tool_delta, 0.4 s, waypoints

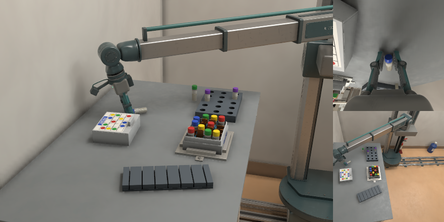R -141 615 1359, 25 97 9, -35 0 94, 24. Base. Camera 635, 0 41 91, 100 0 0

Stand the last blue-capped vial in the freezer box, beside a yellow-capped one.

R499500496500500500488 B500500500
